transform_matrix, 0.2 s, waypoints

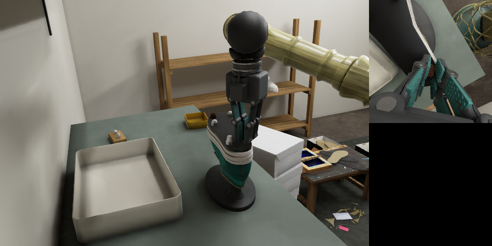R 512 -41 209, 0 -1 -100, -85 53 0, 12. Base. Camera 581 648 517, 10 -92 -37, -99 -8 -7
matrix: -0.533 -0.846 -0.001 0.512 -0.846 0.533 -0.008 -0.041 0.007 -0.003 -1.000 0.209; gripper: 0.012
base: 0.000 0.000 0.000

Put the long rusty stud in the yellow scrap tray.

matrix: -0.534 -0.846 -0.001 0.512 -0.846 0.534 -0.008 -0.041 0.007 -0.003 -1.000 0.224; gripper: 0.009
